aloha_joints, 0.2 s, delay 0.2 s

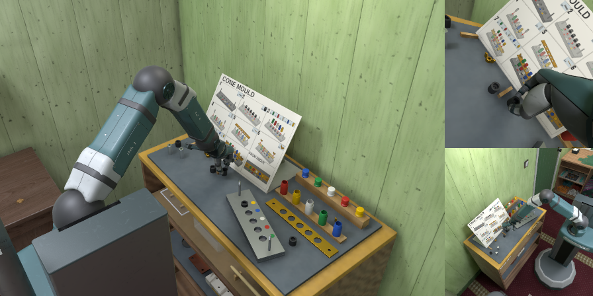R joints 70 50 100 -7 0, 281 -566 914, 0 0 -100, 34 -94 0, 7, tips 16 32 124, 15 63 125, 7 44 71. Torso joints 740. Base. Camera -685 149 1918, 64 -47 -60, -60 -80 -1
[1.223, 0.879, 1.744, -0.129, 0.001, 0.07, 0.016, 0.032, 0.124, 0.015, 0.063, 0.125, 0.007, 0.044, 0.071, 0.740, 0.000, 0.000, 0.000]

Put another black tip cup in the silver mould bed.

[1.317, 0.680, 1.916, -0.095, -0.003, 0.00, 0.016, 0.046, 0.119, 0.018, 0.049, 0.120, 0.007, 0.044, 0.066, 0.740, 0.000, 0.000, 0.000]
